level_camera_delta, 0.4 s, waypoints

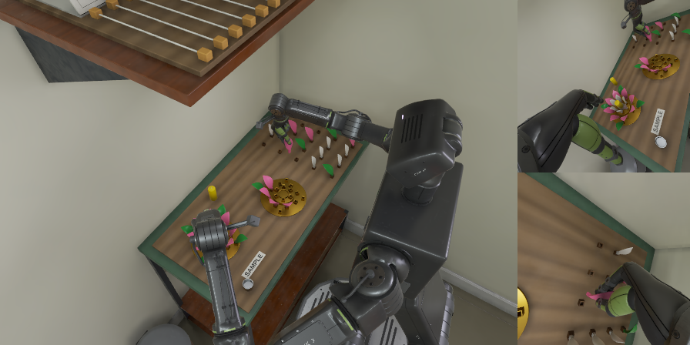R 72 1097 1048, 47 84 -27, -43 49 76, 3, tips 13 36 125, 24 52 126, 6 55 125, -10 43 56, -22 42 51. L -151 882 487, 0 100 0, 31 0 -95, 96, tips 15 12 123, 21 -106 124, 4 -106 125, -13 -107 122, -28 -104 102. Base. Camera 1192, -3 78 63, 100 4 0

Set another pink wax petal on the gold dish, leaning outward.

R508500417501553500497t504519493i498494497m500495498r500500500l501499500 L500500500t500500500 B500500500
